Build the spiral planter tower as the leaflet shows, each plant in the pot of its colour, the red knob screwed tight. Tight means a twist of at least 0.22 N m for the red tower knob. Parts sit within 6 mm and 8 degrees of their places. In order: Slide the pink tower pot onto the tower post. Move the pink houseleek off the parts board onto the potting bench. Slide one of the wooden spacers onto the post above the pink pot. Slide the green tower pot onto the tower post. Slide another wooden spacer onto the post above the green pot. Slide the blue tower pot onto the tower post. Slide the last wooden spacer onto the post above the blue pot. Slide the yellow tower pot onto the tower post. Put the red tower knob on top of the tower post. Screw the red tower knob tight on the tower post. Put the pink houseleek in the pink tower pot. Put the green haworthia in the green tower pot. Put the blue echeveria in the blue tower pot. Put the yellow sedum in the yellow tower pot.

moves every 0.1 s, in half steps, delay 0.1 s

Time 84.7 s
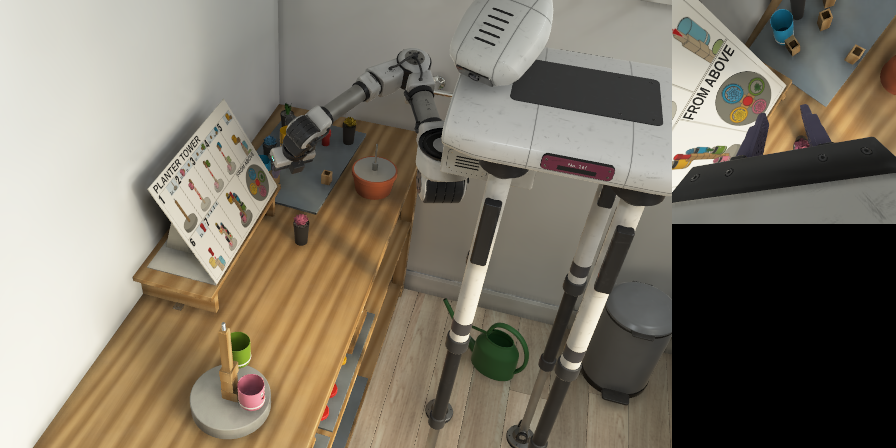C541 R482801650478586545590500543046e566735678

R540532602508538500500
R545536601508538502500
R550538599510538503500
R554542591510538501500
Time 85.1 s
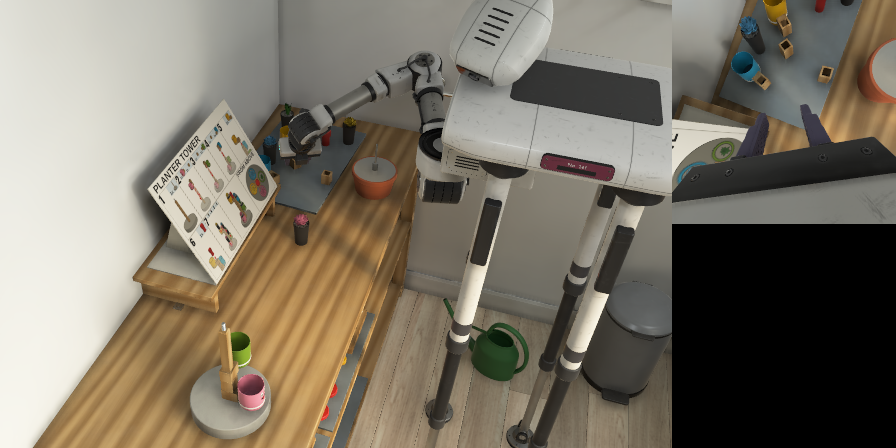C541 R489808672491583555599500517046e574738679

R558546586509538498500
R562550577509536498500e518518503
R565552568509536498500e516514503
R560548551507530498500e516516503
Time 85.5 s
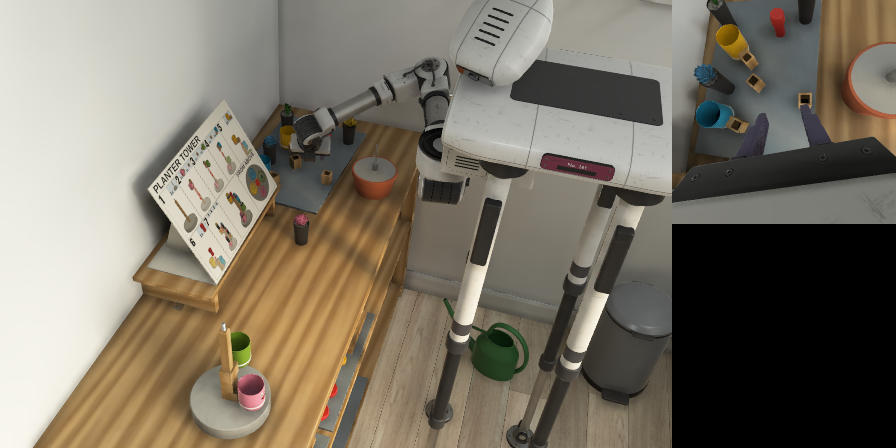C541 R501817691507579560599500489046e580742681

R548538533504522499500e514518502
R530524517504514499500
R513510506
hold
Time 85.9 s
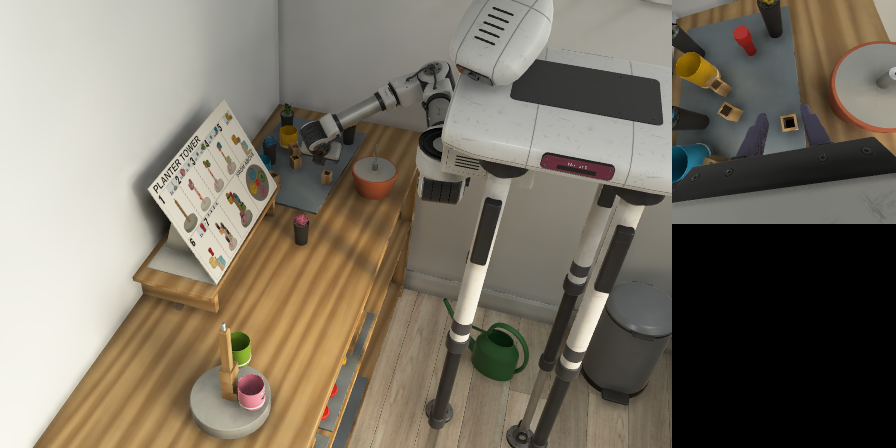C541 R511825700518577562596500472046e583745681

R500500500
hold
hold
R499520502
R498544501
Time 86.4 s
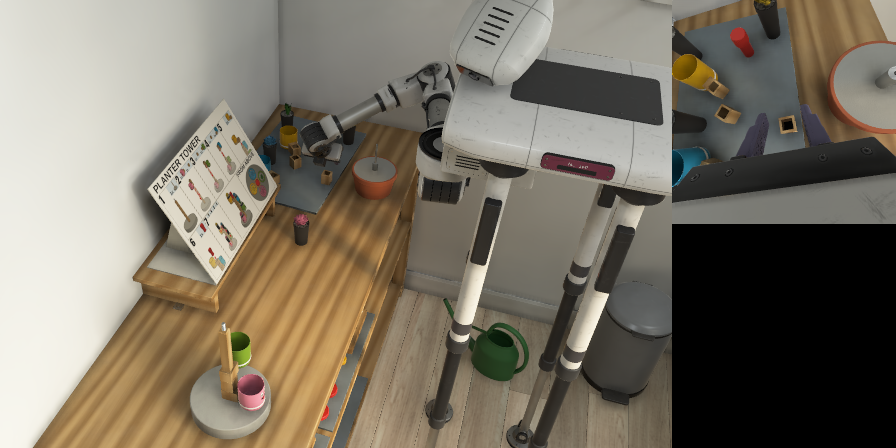C541 R511826700518576562596500472046e583745681

R498560501
R498564501
R500556500
R500544500
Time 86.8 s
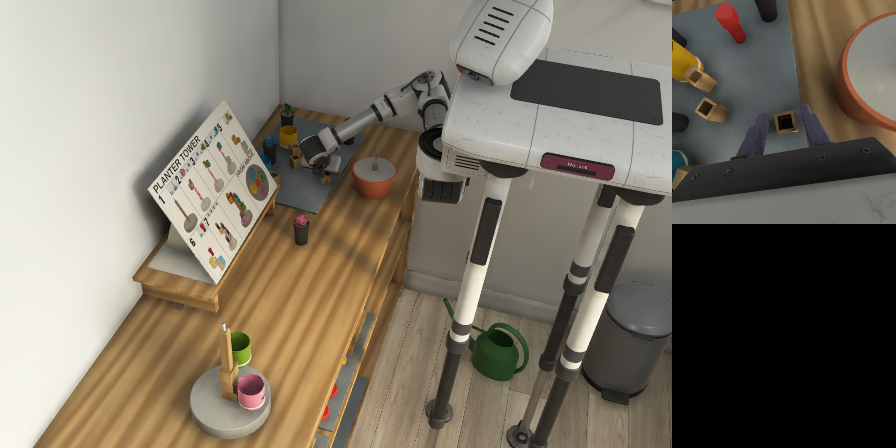C541 R511838700518576562596500472046e580752682

R501526498
R500510500
hold
hold
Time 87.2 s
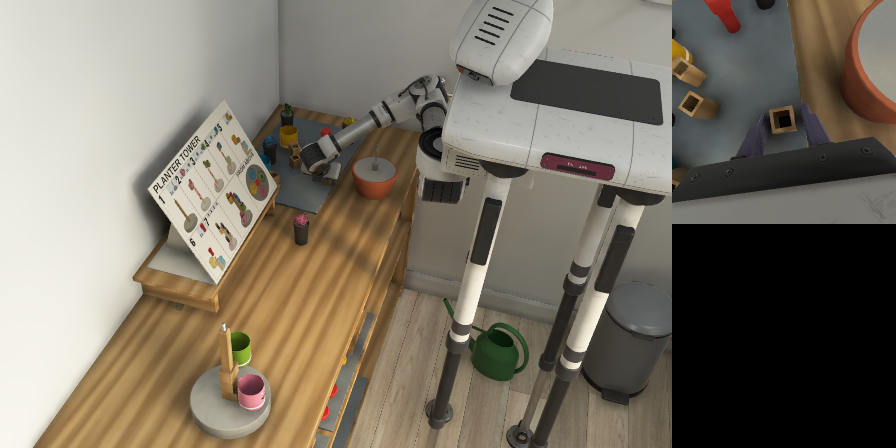C541 R511843700518576562596500472046e579756682

hold
R500500500500502500460
R500500500500502500460
R500500500500500500460
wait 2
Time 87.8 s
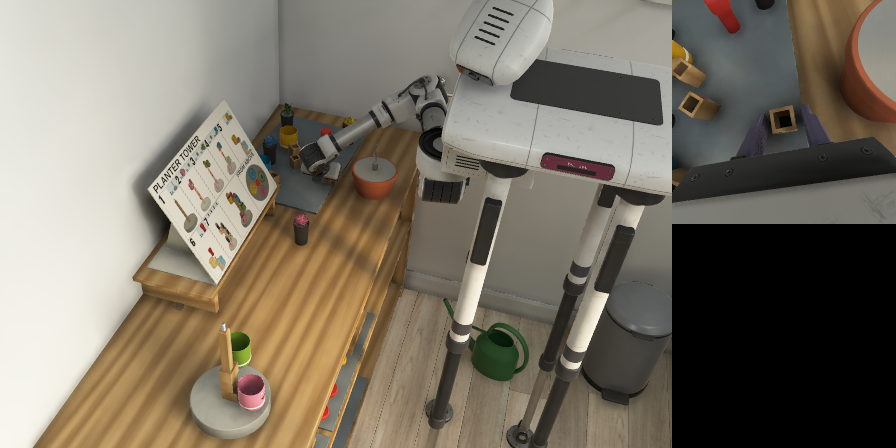C541 R511843700519576562596500471039e579756682

R500500500500500500468
hold
hold
R500486500
R500464500
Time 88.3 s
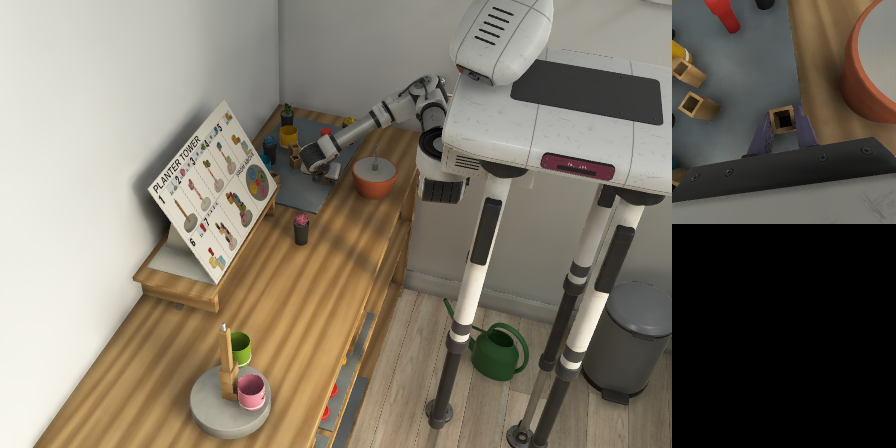C541 R511843700519576562596500471027e579756682

R491438502500494500500
R480420504500486500500
R466412500498476499500
R454410499500468500500
